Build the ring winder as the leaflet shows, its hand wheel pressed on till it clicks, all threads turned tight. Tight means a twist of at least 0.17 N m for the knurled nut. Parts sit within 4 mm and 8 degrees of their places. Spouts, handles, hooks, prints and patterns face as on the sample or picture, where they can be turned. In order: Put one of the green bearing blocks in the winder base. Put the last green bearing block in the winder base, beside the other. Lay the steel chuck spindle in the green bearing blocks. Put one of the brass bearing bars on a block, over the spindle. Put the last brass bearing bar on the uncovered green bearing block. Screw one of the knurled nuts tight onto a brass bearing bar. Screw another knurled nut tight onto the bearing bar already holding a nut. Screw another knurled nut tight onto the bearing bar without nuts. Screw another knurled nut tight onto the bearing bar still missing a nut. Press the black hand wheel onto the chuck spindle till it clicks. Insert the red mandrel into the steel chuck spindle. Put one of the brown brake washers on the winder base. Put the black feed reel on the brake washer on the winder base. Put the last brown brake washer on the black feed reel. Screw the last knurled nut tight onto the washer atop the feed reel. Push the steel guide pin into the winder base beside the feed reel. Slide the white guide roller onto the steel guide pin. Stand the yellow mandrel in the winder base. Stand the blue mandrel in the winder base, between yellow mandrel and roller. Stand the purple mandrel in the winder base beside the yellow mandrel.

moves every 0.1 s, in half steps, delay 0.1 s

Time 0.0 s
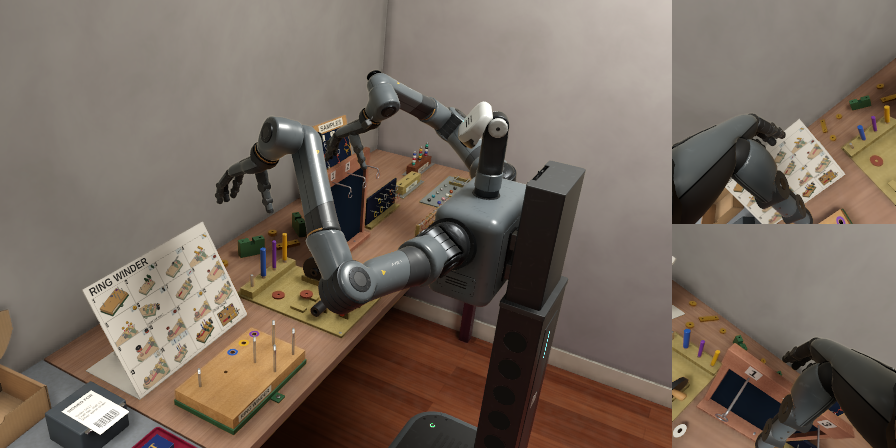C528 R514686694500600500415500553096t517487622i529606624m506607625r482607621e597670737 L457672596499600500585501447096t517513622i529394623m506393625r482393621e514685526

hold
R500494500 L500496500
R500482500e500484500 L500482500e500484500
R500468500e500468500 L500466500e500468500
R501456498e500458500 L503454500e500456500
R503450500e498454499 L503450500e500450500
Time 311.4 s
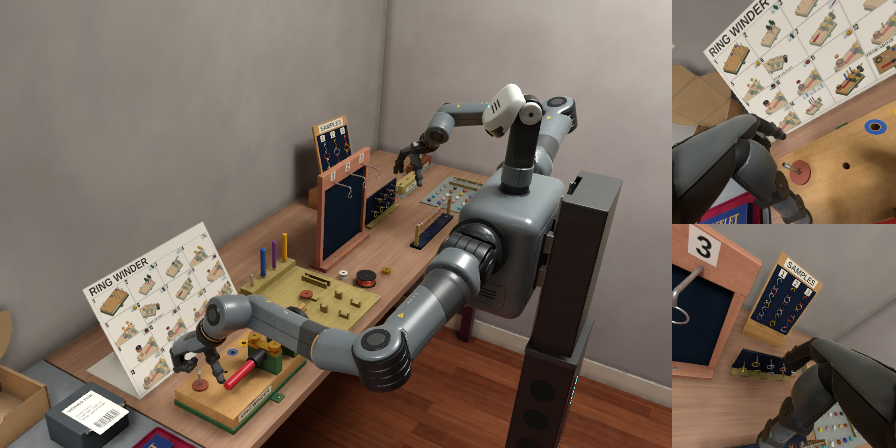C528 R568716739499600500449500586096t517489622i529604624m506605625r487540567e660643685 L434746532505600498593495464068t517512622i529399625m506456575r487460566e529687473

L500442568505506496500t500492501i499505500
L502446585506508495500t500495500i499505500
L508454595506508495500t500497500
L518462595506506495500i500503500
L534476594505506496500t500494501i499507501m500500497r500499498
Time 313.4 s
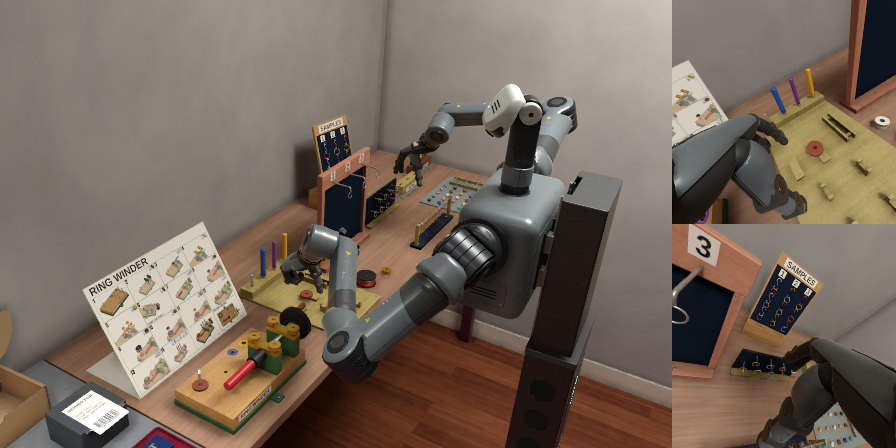C528 R568716740499600500449500586096t517489622i529604624m506605625r487540567e660643685 L491743619521596516581493442051t517499623i528408625m506456574r487460567e517712506

L572522573505508496500e506526555
L572520573505508496500e507524556
L572520573508506496500e513526558
L572522573508506496500e515526559
L572520573505506496500
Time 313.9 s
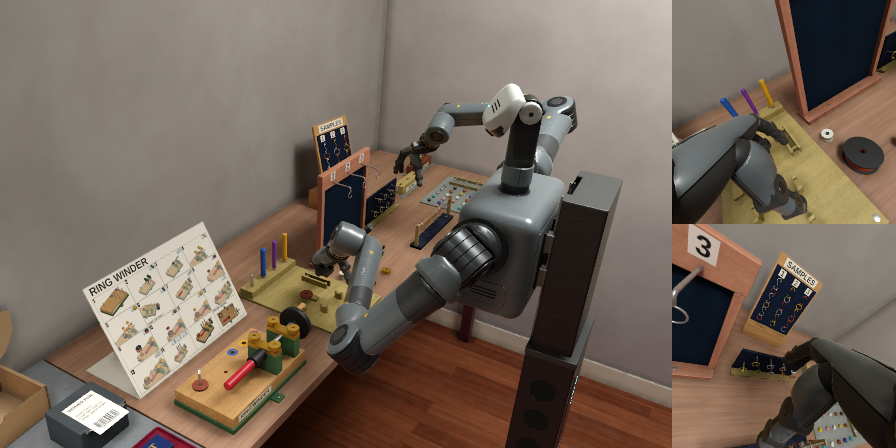C528 R568716740499600500449500586096t517489622i529604624m506605625r487540567e660643685 L512749639525595520576493436051t517499623i528408625m506456574r487460567e519720522

L571520572505506496500
L566520566505506496500
L559516558505504496500
L541510542504502498500
L524506524503502500500
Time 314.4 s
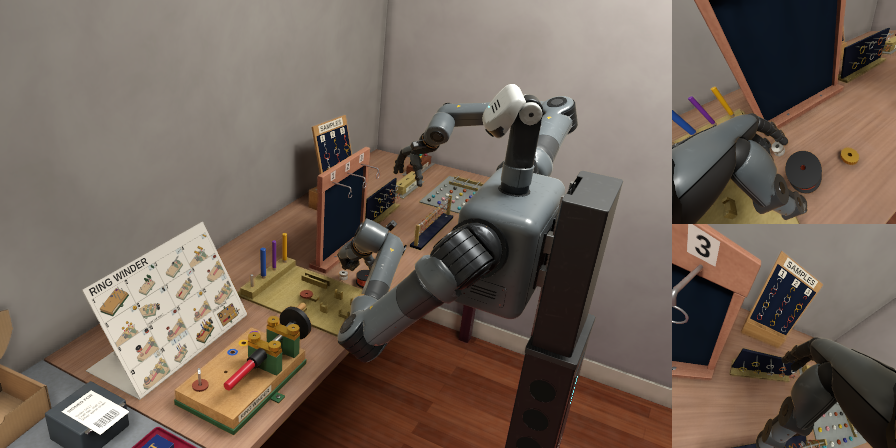C528 R568716740499600500449500586096t517489622i529604624m506605625r487540567e660643685 L530754658529593523573494432051t517499623i528408625m506456574r487460567e525725539

L511504509
L503502502
hold
hold
hold
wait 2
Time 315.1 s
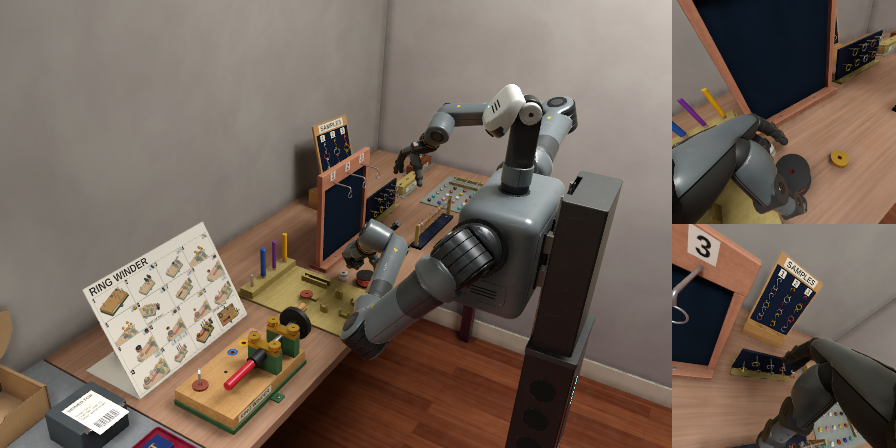C528 R568716740499600500449500586096t517489622i529604624m506605625r487540567e660643685 L532755660529593523572494431051t517499623i528408625m506456574r487460567e527726542

L497506500
L496514502
L496522502
L499524502
L500526500
L501526498e502502494
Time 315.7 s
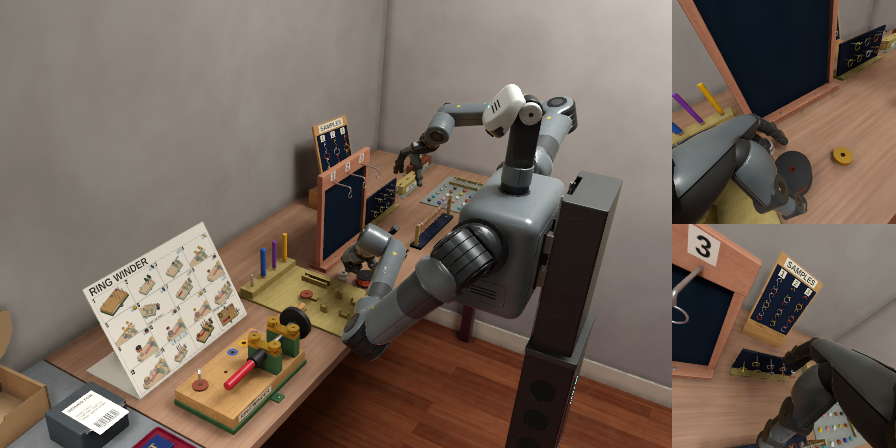C528 R568716740499600500449500586096t517489622i529604624m506605625r487540567e660643685 L531759660529593523573494431051t517499623i528408625m506456574r487460567e528727542

L501524498e501500496
L498518499
L500508500
L500502500
hold
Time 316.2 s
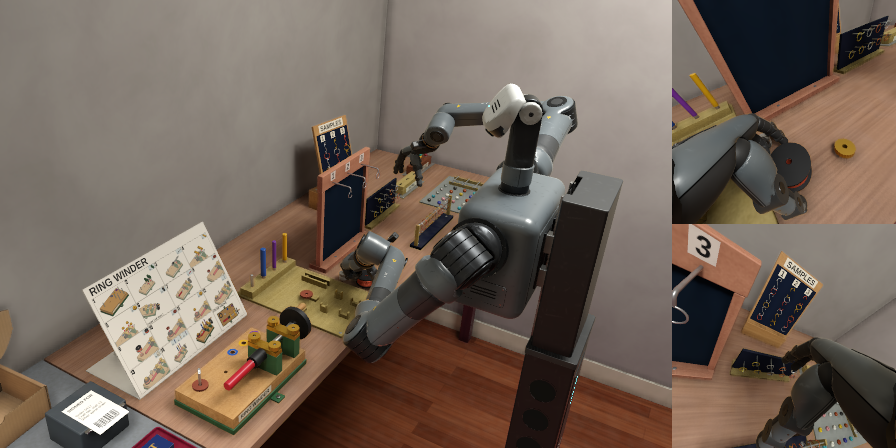C528 R568716740499600500449500586096t517489622i529604624m506605625r487540567e660643685 L531764660529593523572494431051t517499623i528408625m506456574r487460567e528727541

Lt500496501i500502500
Lt500493501i500504500
Lt500494500
Li500504500
Lt500497500i500504500
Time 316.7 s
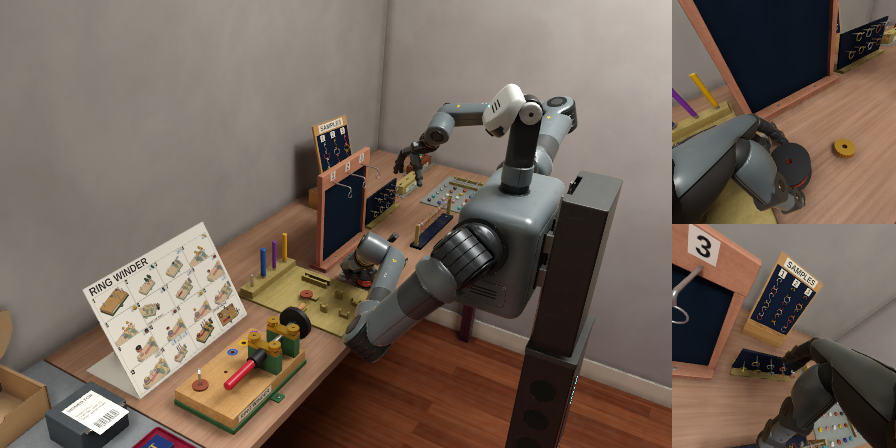C528 R568716740499600500449500586096t517489622i529604624m506605625r487540567e660643685 L531764660529593523572494431043t517493624i527412625m506456574r487460567e528727541

Lt500496500i500504500
Li500504500
Li500504500
Lt500498500i500504500
Lt500498500i500505500
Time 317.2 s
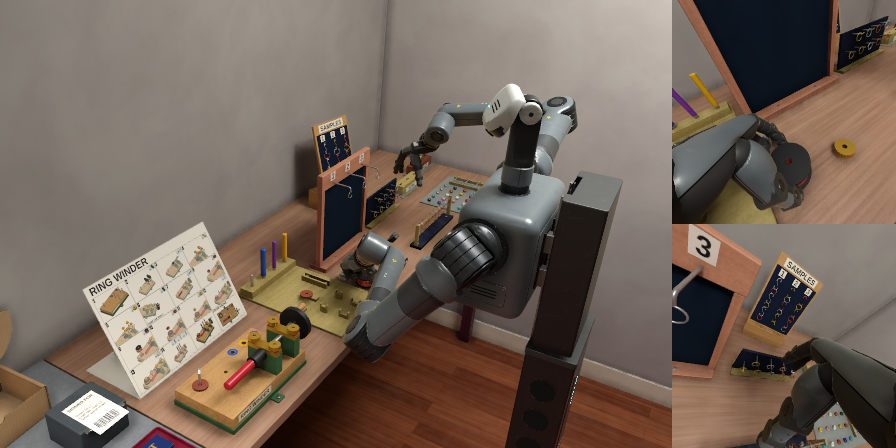C528 R568716740499600500449500586096t517489622i529604624m506605625r487540567e660643685 L531764660529593523572494431035t517489624i527418625m506456574r487460567e528727541

Lt500498500i500505500
Lt500497500i500505500
Lt500501500i500505500
Lt500498500
Lt500489499i499511498m500500498r500500498
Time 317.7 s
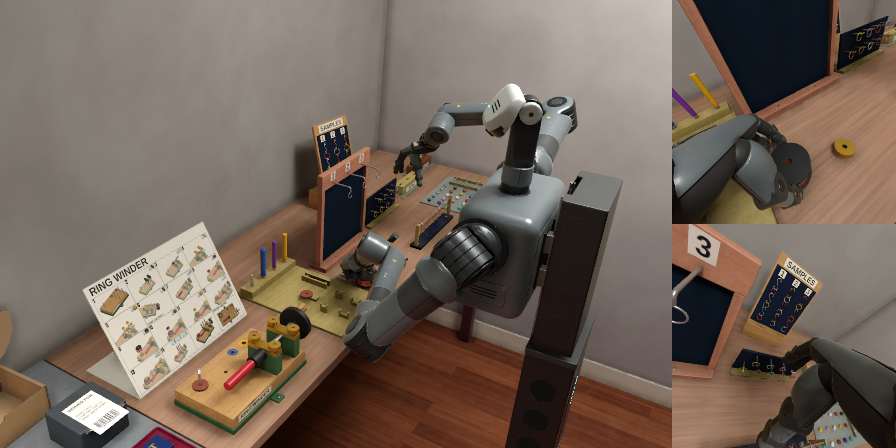C528 R568716740499600500449500586096t517489622i529604624m506605625r487540567e660643685 L531764660529593523572494431032t517488624i526424625m506456574r487460567e528727541

Lt501480497i499517496m500500497r500500497
Lt502478497i499519495m500500497
Lt503478496i498522494m500500497r500500497
Lm500500497r500500497
Lm500500497r500500497
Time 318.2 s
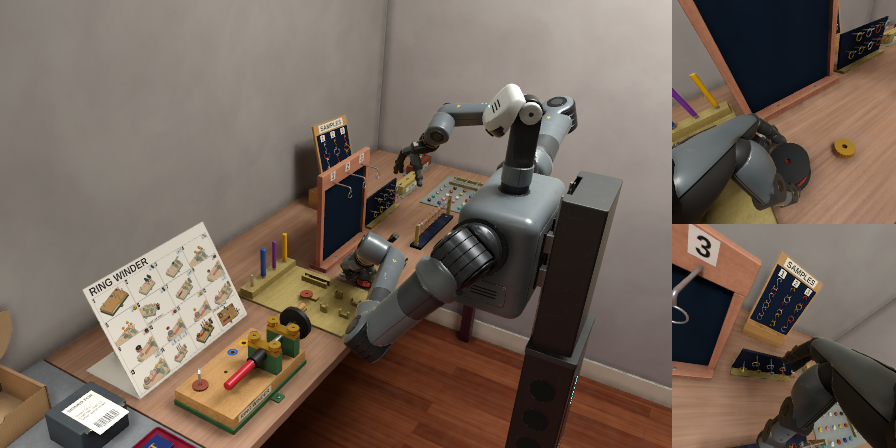C528 R568716740499600500449500586096t517489622i529604624m506605625r487540567e660643685 L531765660529593523572494431027t515484623i526425625m506456570r487460563e528727541

Lm500500497r500500497
hold
Lt505479497m500500497r500499497
hold
Lm500500497r500499498
hold
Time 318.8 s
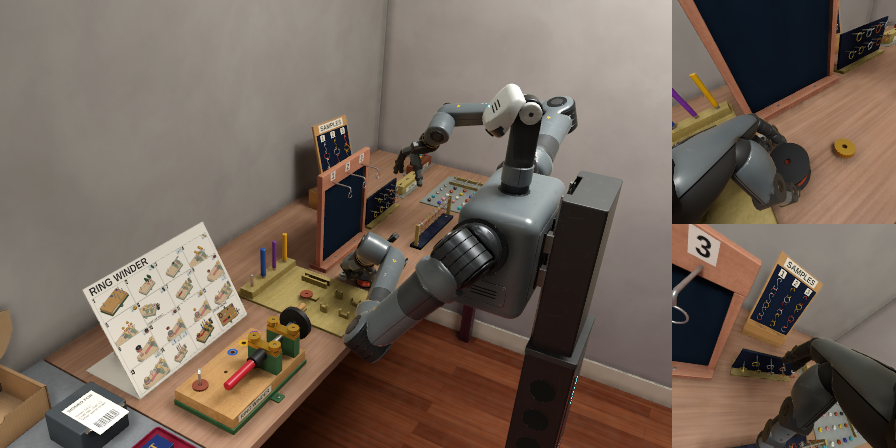C528 R568716740499600500449500586096t517489622i529604624m506605625r487540567e660643685 L531765660529593523572494431027t515484623i526425625m506456566r487459558e528727541

hold
Lm500499499r500499499
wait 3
L500488500
L497472498
L483456487
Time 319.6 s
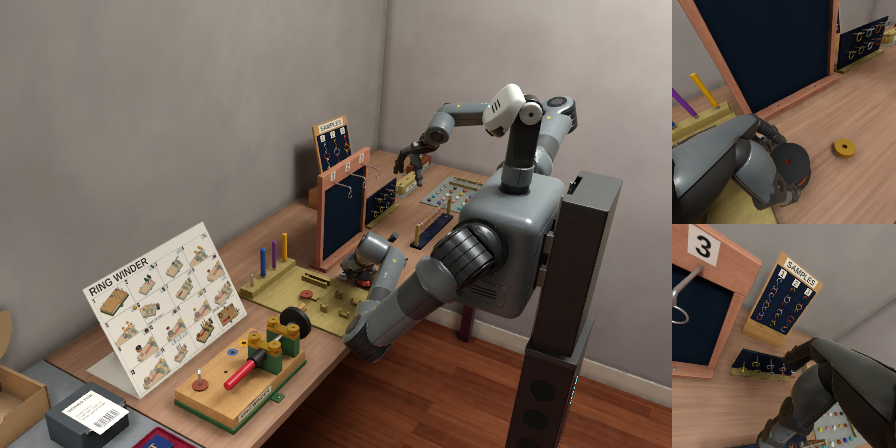C528 R568716740499600500449500586096t517489622i529604624m506605625r487540567e660643685 L531764660529593523573494431028t516484623i526425625m506455563r486458557e528727541

L465448470500498500500
L447448451500496500500
L431456439t505479496e470478441
L424462434501498498500e469474436
L426462435501496498500e475474438
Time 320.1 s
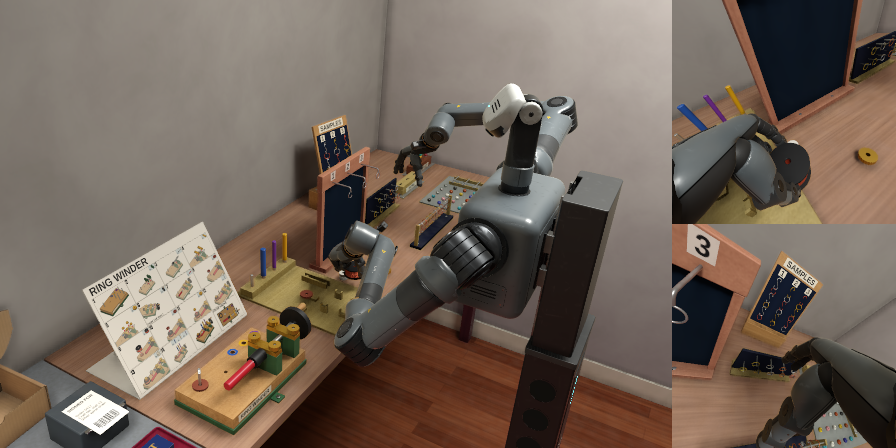C528 R568716740499600500449500586096t517489622i529604624m506605625r487540567e660643685 L520751650529593524574495433028t516484623i526425625m506455563r486458557e522723532

L427462434e478472440
L426462435499498502500e481468443
L426464435499496502500e484468445
L426464435e486466446
L424464434500498500500e488464447
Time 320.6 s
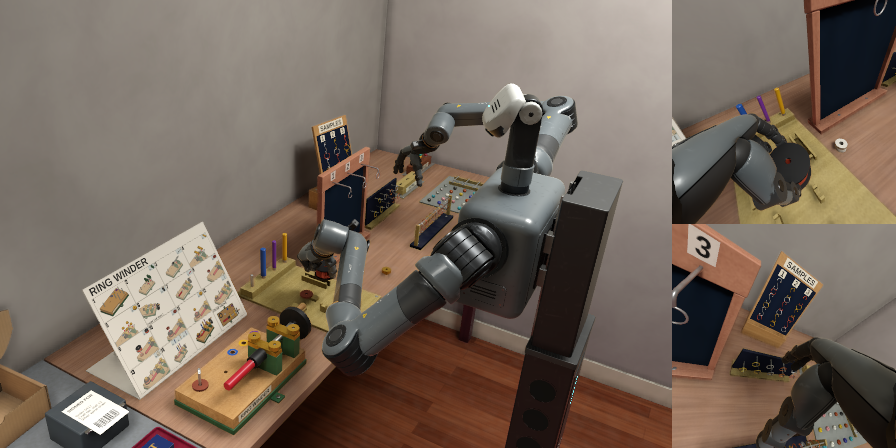C528 R568716740499600500449500586096t517489622i529604624m506605625r487540567e660643685 L499741633528593525576495435028t517484623i526425625m506455563r486458557e517715516

L424462434500498500500e491462450
L427464434500496500500e493460454
L427464434500496500500e496462456
L429470428
L433478423500496500500
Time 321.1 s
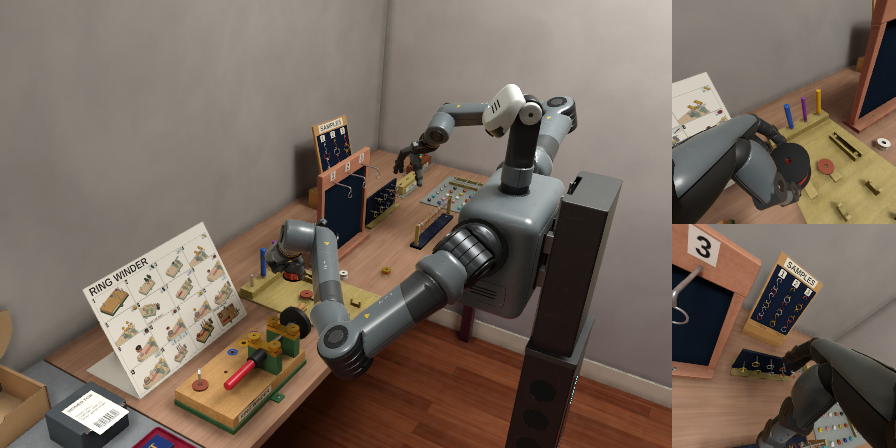C528 R568716740499600500449500586096t517489622i529604624m506605625r487540567e660643685 L478731614527593526578495437028t517484623i526425625m506455563r486458557e514705502

L438488417
L444496412498496499500
L450502408
L454510406500498500500
L456514406500496500500
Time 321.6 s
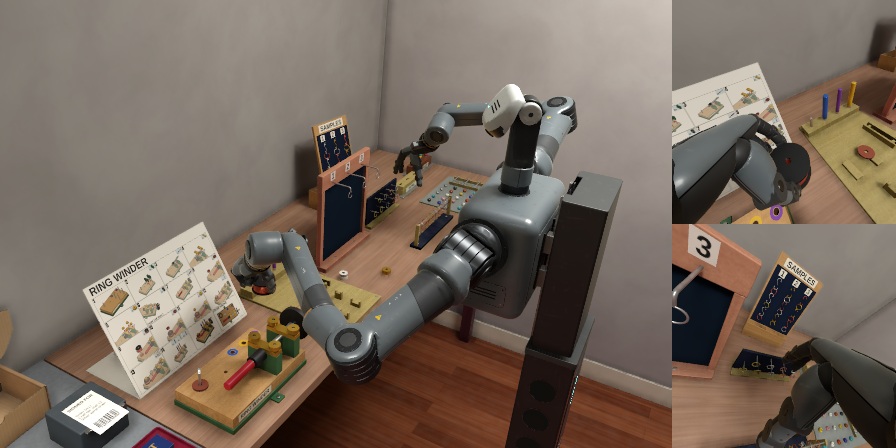C528 R568716739499600500449500586096t517489622i529604624m506605625r487540567e660643685 L461729591527592527580494440028t517484623i526425625m506455563r486458557e518697488

L456514406
L456512406499498502500
L458514404499496502500
L459514405
L458514404500498500500
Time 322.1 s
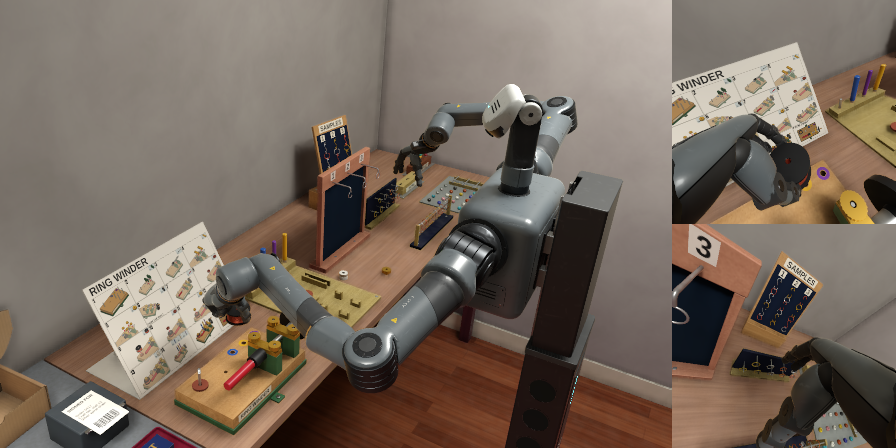C528 R568716739499600500449500586096t517489622i529604624m506605625r487540567e660643685 L449733565526593528581495442028t517484623i526425625m506455563r486458557e525692478

L456514406500496500500
L458514407e502490494
L460512414498498499500
L466510423
L476506446500498500500
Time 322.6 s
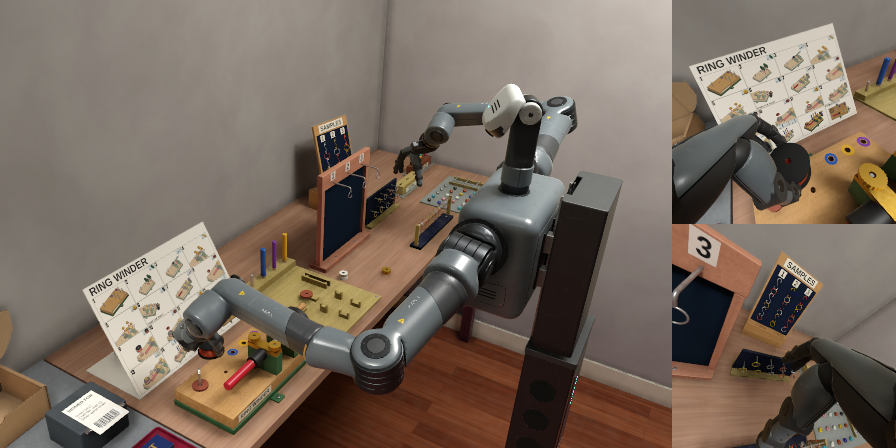C528 R568716739499600500449500586096t517489622i529604624m506605625r487540567e660643685 L437737539525592529583495444028t517484623i526425625m506455563r486458557e527690476

L484502468
L494500485
hold
hold
hold
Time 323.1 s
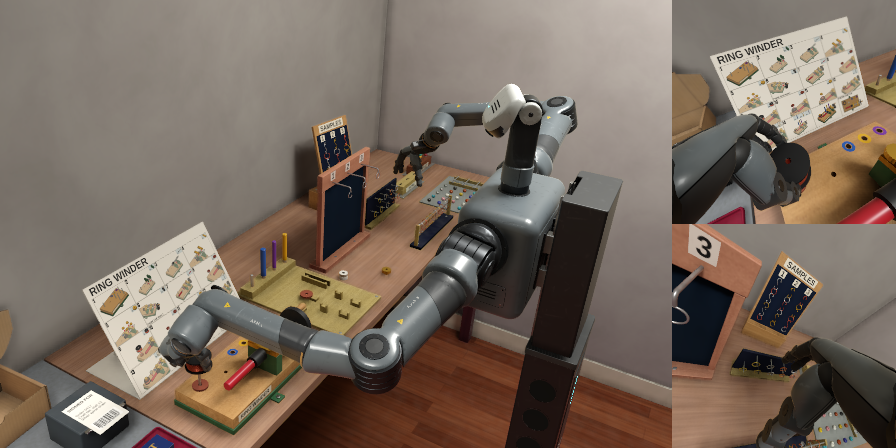C528 R568716739499600500449500586096t517489622i529604624m506605625r487540567e660643685 L433738531525592529583495445028t517484623i526425625m506455563r486458557e527691477

hold
Lt505479497
hold
hold
hold
hold
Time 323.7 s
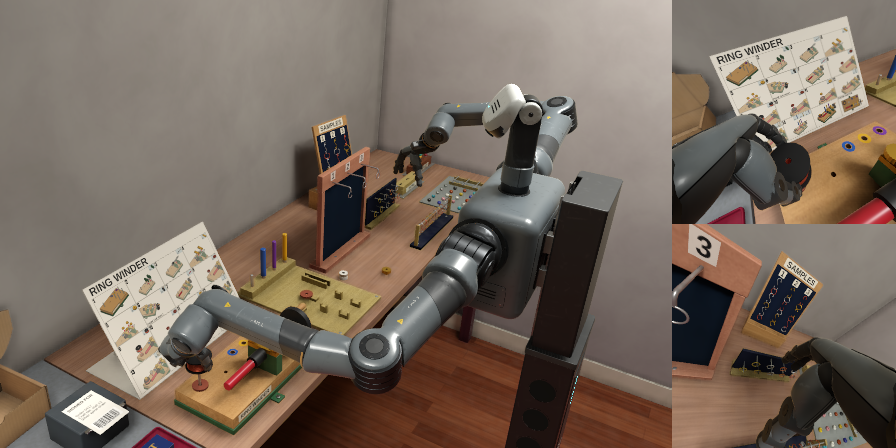C528 R568716739499600500449500586096t517489622i529604624m506605625r487540567e660643685 L433738531525593529583495445028t518485623i526425625m506455563r486458557e527691477

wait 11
L500500500502500501500
L501506498504500505500
L501508498504500505500
L501508498502500504500
L500508500t503479496
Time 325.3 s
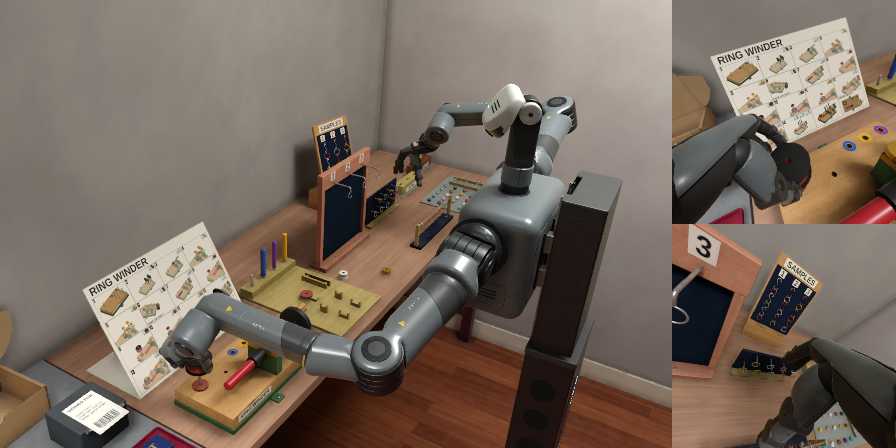C528 R568716739499600500449500586096t517489622i529604624m506605625r487540567e660643685 L433740531523593530583498445028t518485623i526425625m506455563r486458557e528692476

L500510500
L500510500
L500510500
L500510500
L500508500
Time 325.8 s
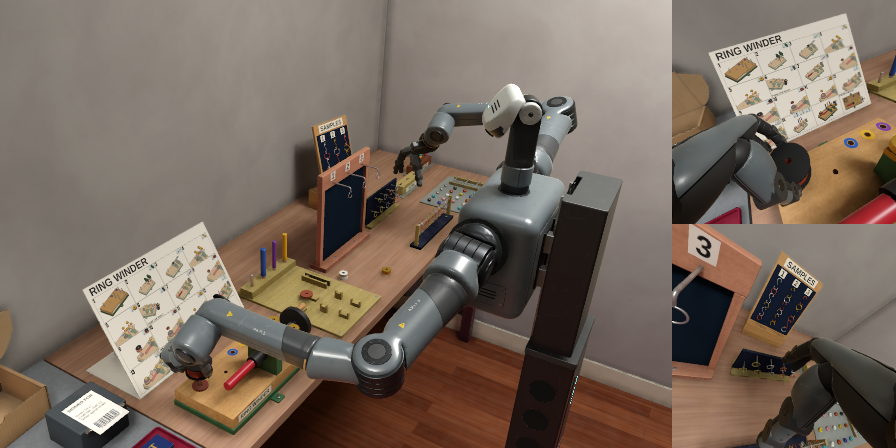C528 R568716739499600500449500586096t517489622i529604624m506605625r487540567e660643685 L433743531522593531583499445028t517484623i526425625m506455563r486458557e528693477

L500508500
L500510500
L501510498
L501510498
L500510500
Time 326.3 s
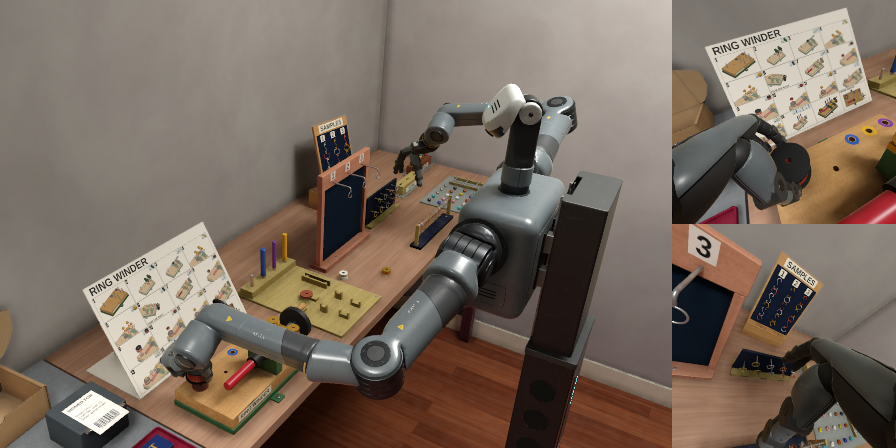C528 R568716739499600500449500586096t517489622i529604624m506605625r487540567e660643685 L433746531522593531583499445028t517484623i526425625m506455563r486458557e528695477

L500508500
L502508501
L502510501
L501510498
L500508500
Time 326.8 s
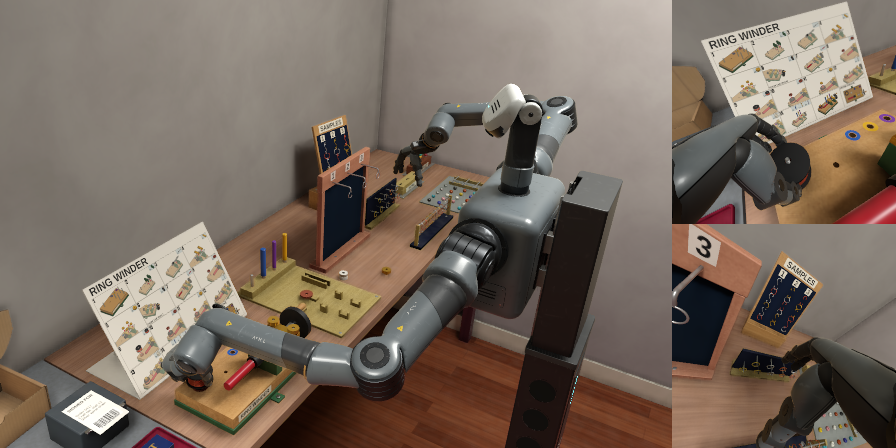C528 R568716739499600500449500586096t517489622i529604624m506605625r487540567e660643685 L433749531522593531583499445028t517484623i526425625m506455563r486458557e528696478

L500510500
L500508500
L500508500
hold
hold
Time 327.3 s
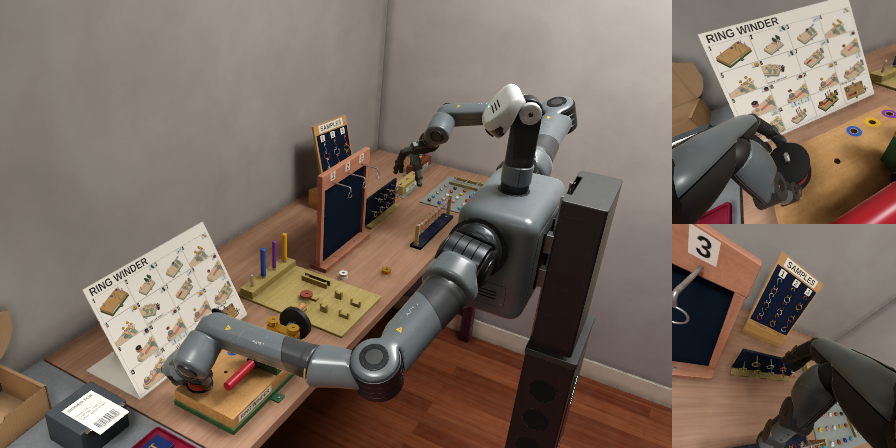C528 R568716739499600500449500586096t517489622i529604624m506605625r487540567e660643685 L433752531522593531583499445028t517484623i526425625m506455563r486458557e528698479

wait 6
L501500498t502482497i498519495
Lt501493500i499508499
Lt500501500i500499500
Li500499500
Lt500502500i500499500
Lt500502500i500499500
Lt500504500i500496500m500500501
Lt500509500i501489500m500501505r500501505
Lt500510500i501488500m500502507
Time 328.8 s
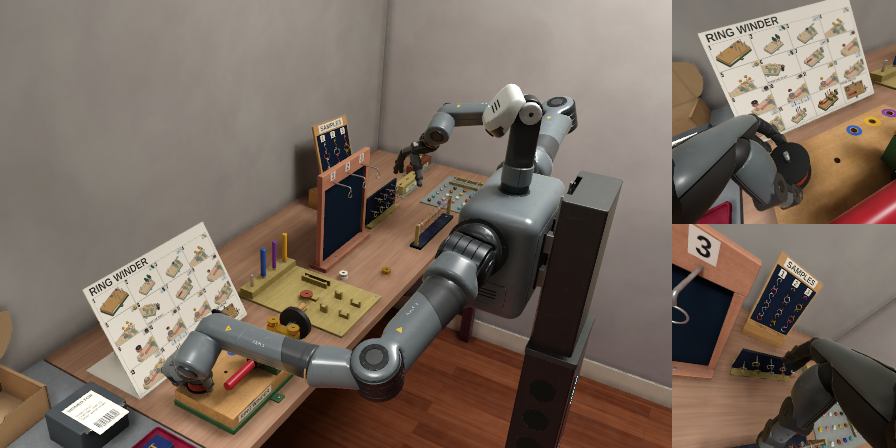C528 R568716739499600500449500586096t517489622i529604624m506605625r487540567e660643685 L433752531522593531583499445035t517489623i527420625m506455564r486458557e528698479

Lm500501508r500501505
Lm500500506r500501505
Lm500499504r500501505
hold
L500490500m500500502
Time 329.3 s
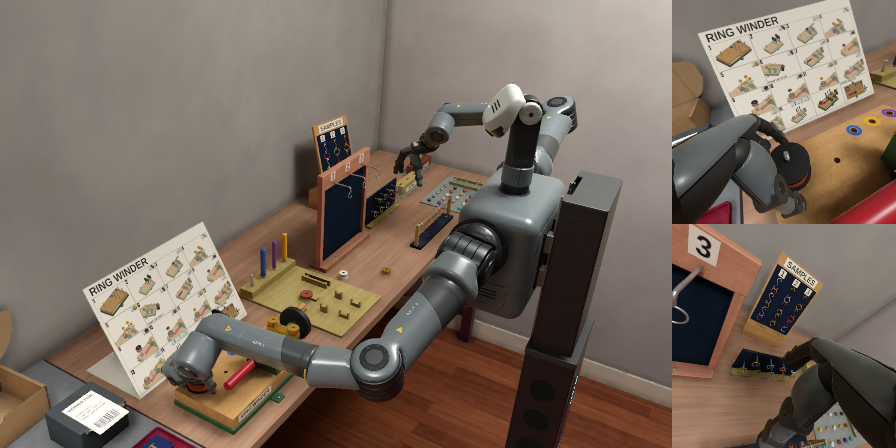C528 R568716739499600500449500586096t517489622i529604624m506605625r487540567e660643685 L433752531522593531583499445049t516498623i528410625m506456574r487460565e528698479

L500478503t500498500i500501500
L504470524499502502500t500492500i499506500
L511468549498504503500t500488500i499511500
L514476577496510505500t500498500i500501500
L518490595495516506500t501493500i500505500m500500499r500500499
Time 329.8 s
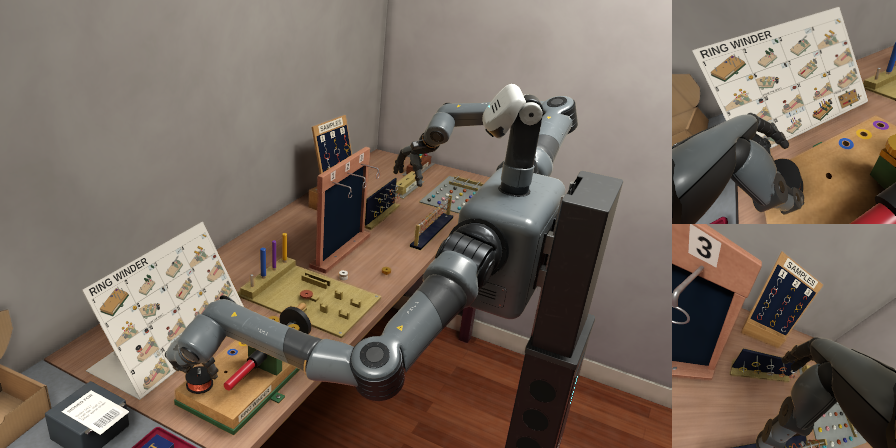C528 R568716739499600500449500586096t517489622i529604624m506605625r487540567e660643685 L435746538521593529582499443037t516490623i527417625m506456575r487460566e528696478

L519498603494518508500t501492500i500507500m500500497r500500498e477506523
L521502604494516508500t500501500i500500499m500499500r500500501
L521502604495516509500t500499500i500502500m500500501r500500501
L521502604497516508500t500497500i500507499m500500501r500500501
L522502603495514506500t500501500i500501500m500500501
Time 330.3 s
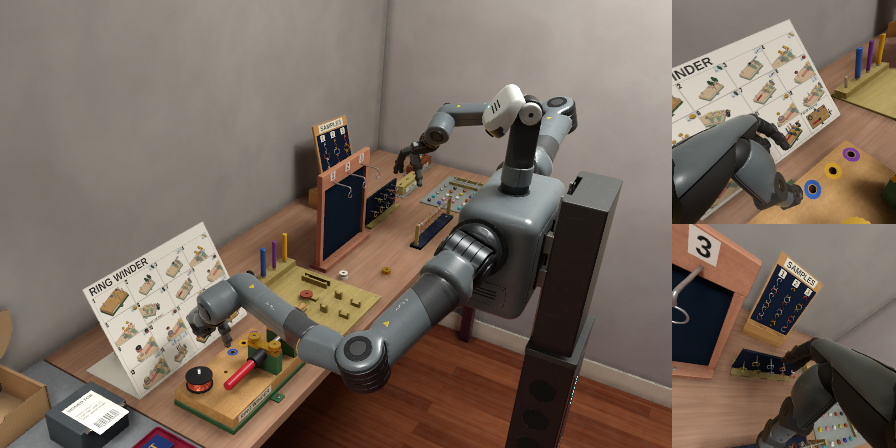C528 R568716739499600500449500586096t517489622i529604624m506605625r487540567e660643685 L440746566518596520572502430033t517487624i527420625m506456575r487460566e522698485

L526502604494516508500t500498500i500503500
L533504601495516509500t499501500i500497500
L540508596495516509500i500499500
L552510590495516509500
L559510584494516508500
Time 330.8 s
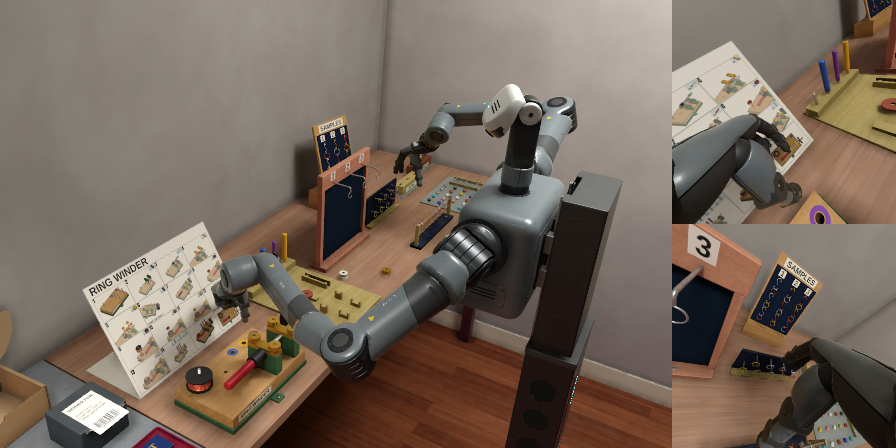C528 R568716740499600500449500586096t517489622i529604624m506605625r487540567e660643685 L449747594513598513560502420030t516486624i526422625m506456575r487460566e516704498

L566512581494516508500
L569512578497516508500
L573516576495516506500
L574514575494514508500
L574514575495514509500
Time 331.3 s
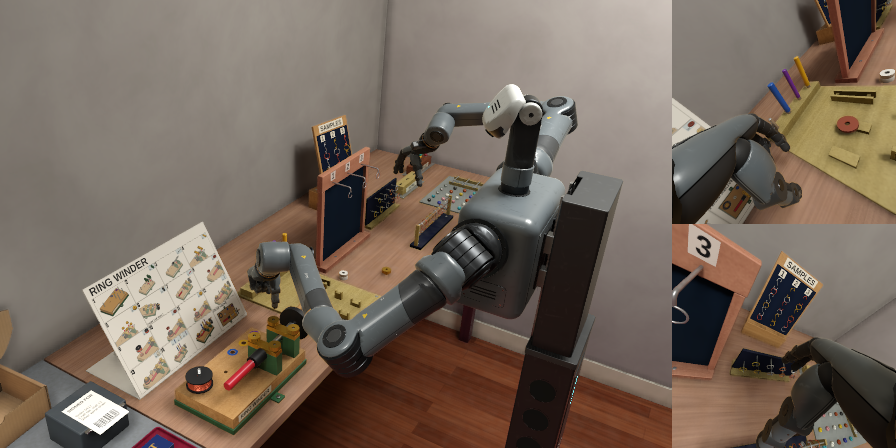C528 R568716739499600500449500586096t517489622i529604624m506605625r487540567e660643685 L468751615507600505547501412031t516486624i526422625m506456575r487460566e514710509

L572514573495516506500
L567514570495516506500
L559512561495512506500
L543508543498508503500
L526504528500506503500t501500500
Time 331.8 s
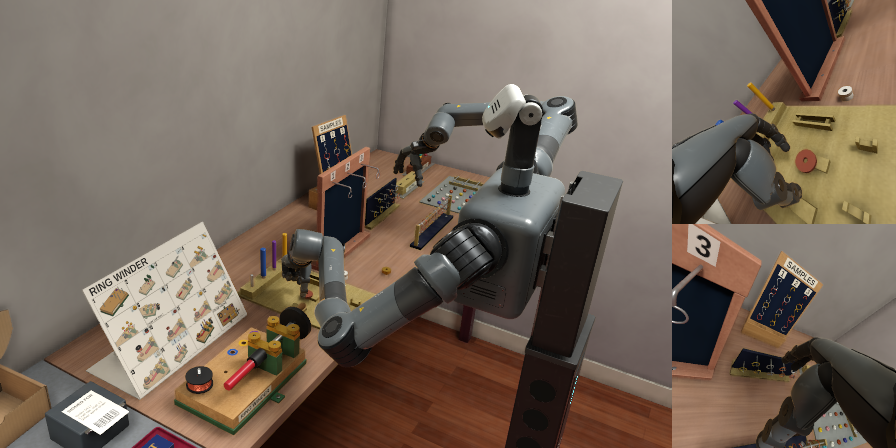C528 R568717740499600500449500586096t517489622i529604624m506605625r487540567e660643685 L486755634501600500535500406031t516486624i526422625m506456575r487460566e515715522

L512502514
hold
hold
hold
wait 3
L500506497
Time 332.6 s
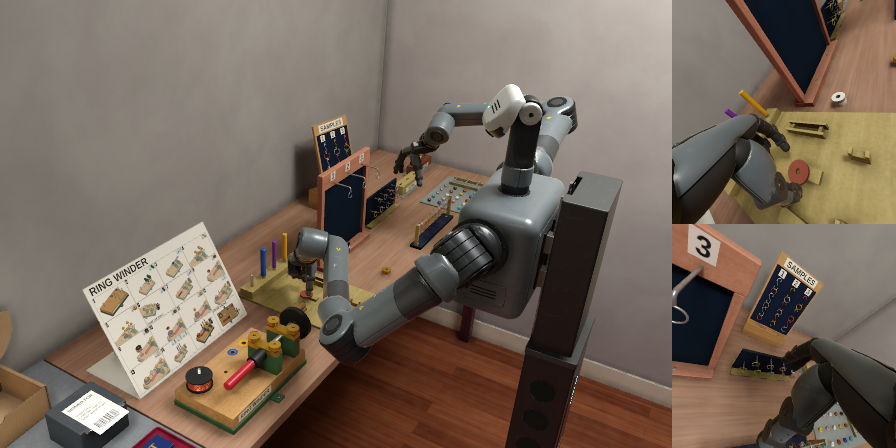C528 R568716740499600500449500586096t517489622i529604624m506605625r487540567e660643685 L488755636500600500534500406031t517486624i526422625m506456575r487460566e515716525

L500514497
L500520497
L500522500
L500520500
L500516500
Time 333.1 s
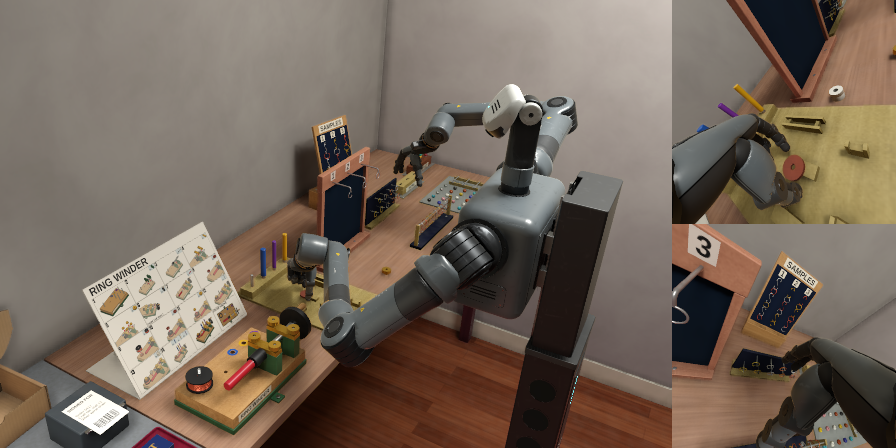C528 R568716740499600500449500586096t517489622i529604624m506605625r487540567e660643685 L488760636500600500534500406031t517486624i526422625m506456575r487460566e516717525

hold
hold
Lt500497500i500503500
Lt500495500i500505500
hold
Lt500496500i500505500
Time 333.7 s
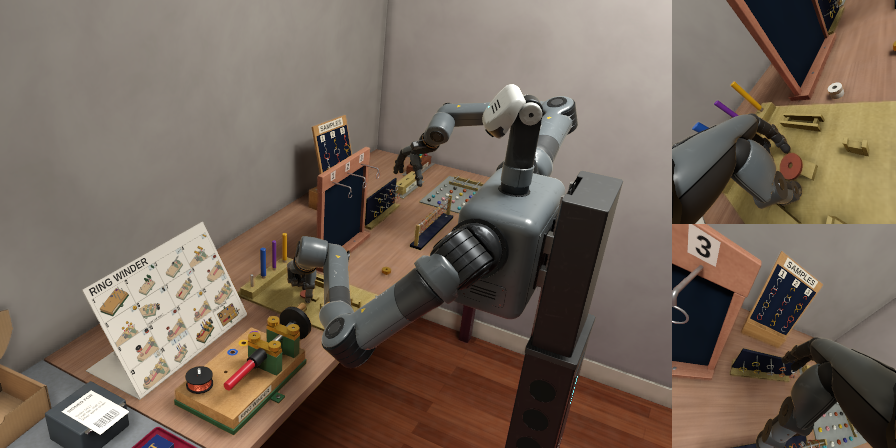C528 R568716740499600500449500586096t517489622i529604624m506605625r487540567e660643685 L488762636500600500534500406026t517483624i526425625m506456575r487460566e517718525

Lt500496500i500504500
Lt500496500i500504500
Lt500496500i500504500
Lt500498500i500503500
Lt500492498i499508498m500500497r500500498
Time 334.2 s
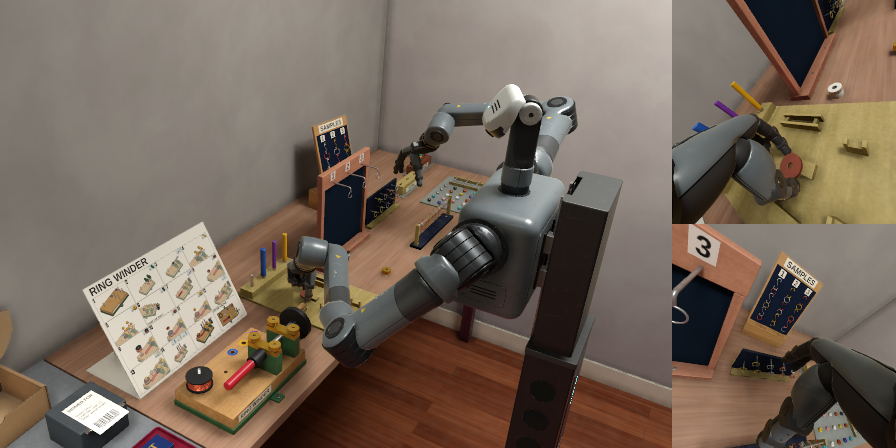C528 R568716740499600500449500586096t517489622i529604624m506605625r487540567e660643685 L488762636500600500534500406020t517479624i526430625m506456575r487460566e517718525

Lt501486497i499513496r500500497
Lt502485497i499514496m500500497r500500497
Lt503484497i499515496m500500497r500500497
Lt503487497i499512497m500500497r500500497
Lt502492499i499508499m500500497r500500497
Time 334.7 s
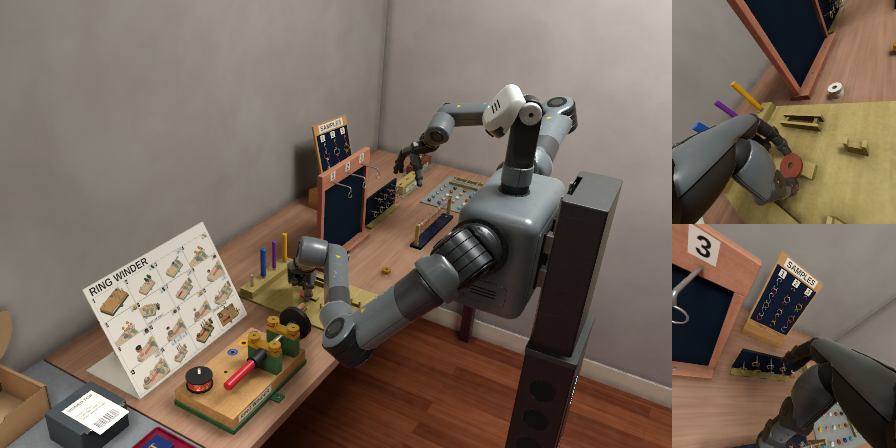C528 R568716740499600500449500586096t517489622i529604624m506605625r487540567e660643685 L488762636500600500534500406017t516477623i525431624m506456571r487460562e517718525

Lt502494499i499506499m500500497r500500497
Lm500500497
Lm500500497r500499498
Lm500500497
hold
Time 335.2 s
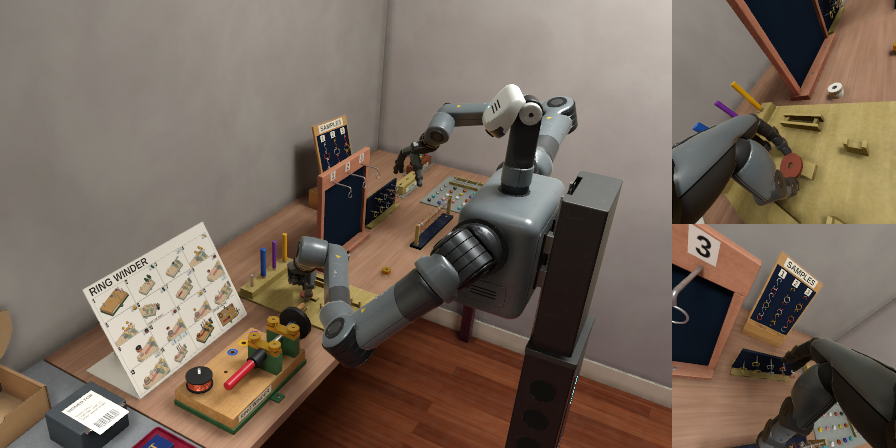C528 R568716740499600500449500586096t517489622i529604624m506605625r487540567e660643685 L488762636500600500534500406018t516478623i526430625m506456566r487459559e517718525

Li499507498r500499499
hold
hold
hold
L500488500
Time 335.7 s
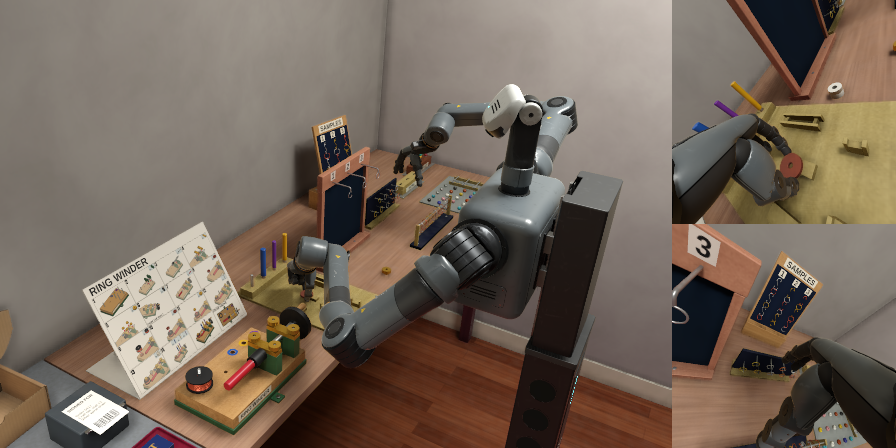C528 R568716740499600500449500586096t517489622i529604624m506605625r487540567e660643685 L488762636500600500534500406018t516478623i526431625m506456565r487458557e517718525

L500470500
L496444495e482476494
L489428481
L475438450t502492499i499508499
L460458421t502493499i499507499
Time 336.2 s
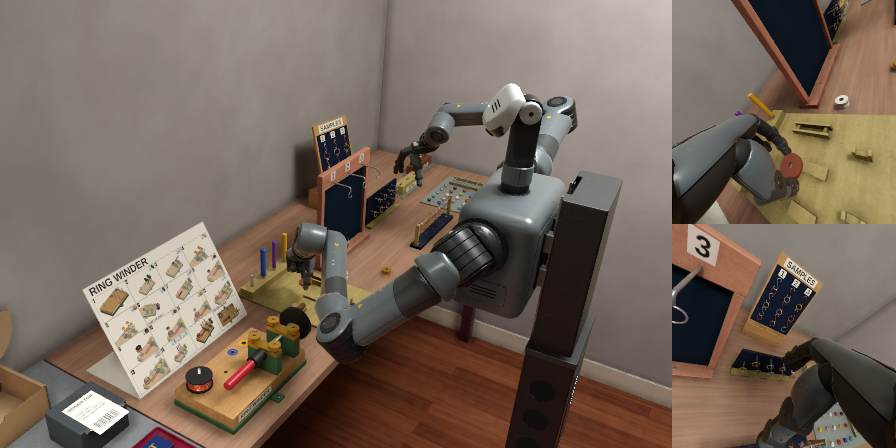C528 R568717740499600500449500586096t517489622i529604624m506605625r487540567e660643685 L487749633500600501534501406018t516478623i526431625m506456565r487458557e513713523

L451474407t502491499i499509498m500499499
L448482404t502490498i499511497r500499499
L450486404t502488498i499512497
L452488405t502493499i499507499
L451488407
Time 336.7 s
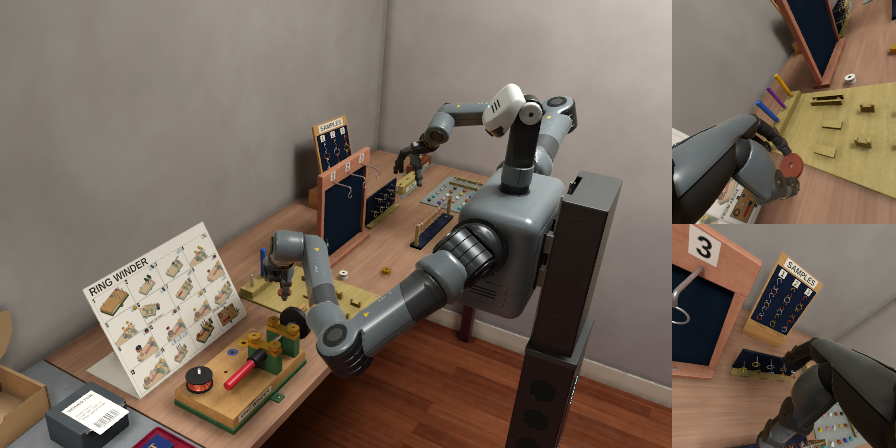C528 R568716739499600500449500586096t517489622i529604624m506605625r487540567e660643686 L473743607500600501534501406018t517478624i525431625m506455564r486457557e514705503

L449488403i499507498
L450488404
L449488403
L449486405
L451486407
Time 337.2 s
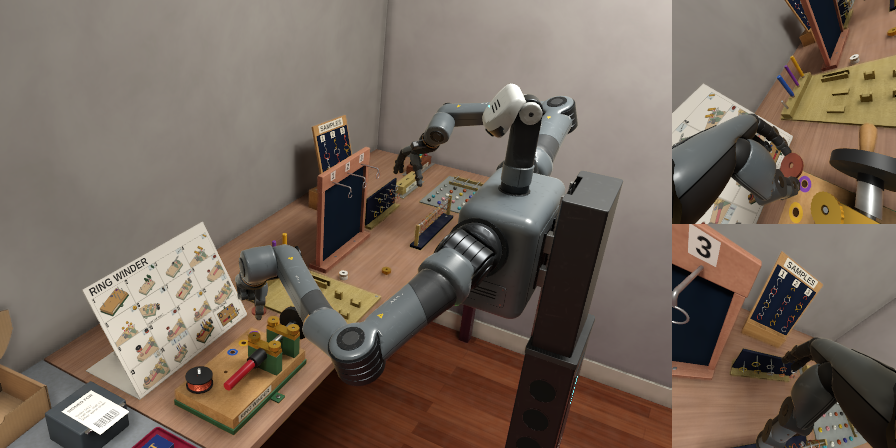C528 R568716739499600500449500586096t517489622i529604624m506605625r487540567e660643685 L459739581500600501534501406019t517478624i526431625m506455564r486457557e519695487

L450488404
L450488404
L449488405
L449488405
L450488404
